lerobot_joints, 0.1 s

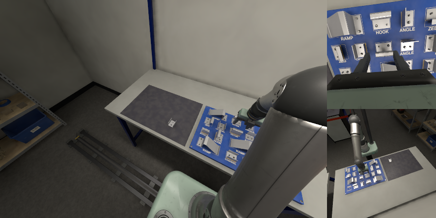R joints -18 22 -30 115 21 37 -23, 520 -57 104, 18 0 -98, -3 -100 0, 58. Torso joints 506. Base. Camera 0 186 660, 56 30 -77, 47 -88 0
{"j1.pos": -18.3, "j2.pos": 21.8, "j3.pos": -30.3, "j4.pos": 115.3, "j5.pos": 20.6, "j6.pos": 37.0, "j7.pos": -23.2, "grip.pos": 53, "t1.pos": 506.4, "forward.pos": 0.0, "left.pos": 0.0, "turn_left.pos": 0.0}

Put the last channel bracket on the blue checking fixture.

{"j1.pos": -27.7, "j2.pos": 20.3, "j3.pos": -32.3, "j4.pos": 118.2, "j5.pos": 18.8, "j6.pos": 37.5, "j7.pos": -14.3, "grip.pos": 53, "t1.pos": 506.7, "forward.pos": 0.0, "left.pos": 0.2, "turn_left.pos": 0.0}
